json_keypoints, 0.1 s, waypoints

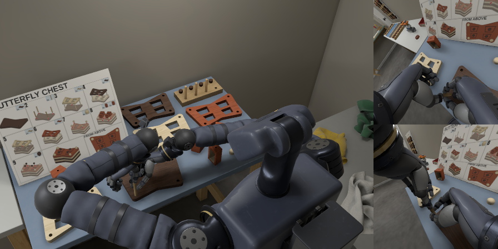R 450 166 65, -39 68 -62, 86 51 0, 0, tips 15 35 124, 16 56 126, 6 44 66, -10 41 59, -21 41 53. L 460 189 97, -7 -11 -99, -57 -81 13, 33, tips 14 -22 124, 21 -70 125, 4 -70 125, -12 -71 122, -27 -72 109. Base. Camera -297 500 1147, 57 -42 -71, -58 -81 1
{"right": {"points": [497.1, 84.4, 139.7, 441.2, 160.6, 65.1, 458.4, 170.8, 65.2], "thumb": [15.4, 35.1, 123.8], "index": [16.2, 56.0, 126.2], "middle": [6.3, 44.2, 66.4], "ring": [-9.7, 41.5, 59.1], "little": [-21.4, 40.8, 53.5]}, "left": {"points": [468.6, 202.7, 216.3, 445.0, 167.9, 100.8, 475.2, 210.9, 93.9], "thumb": [14.5, -22.0, 124.1], "index": [20.9, -69.8, 125.3], "middle": [4.1, -70.2, 124.8], "ring": [-12.4, -70.9, 121.7], "little": [-27.3, -72.5, 109.2]}, "base": [0.0, 0.0, 0.000]}

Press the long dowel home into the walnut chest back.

{"right": {"points": [498.2, 85.2, 137.7, 440.9, 160.6, 63.1, 460.5, 172.1, 63.1], "thumb": [15.4, 32.7, 124.0], "index": [15.9, 58.3, 126.4], "middle": [6.2, 44.0, 66.7], "ring": [-9.8, 40.9, 59.5], "little": [-21.1, 40.9, 53.4]}, "left": {"points": [469.1, 202.5, 221.5, 447.1, 171.7, 105.2, 474.1, 209.9, 99.5], "thumb": [16.5, -28.0, 124.1], "index": [20.9, -69.8, 125.2], "middle": [4.1, -70.4, 124.9], "ring": [-12.5, -71.2, 121.7], "little": [-27.3, -72.3, 109.2]}, "base": [0.0, 0.0, -0.001]}
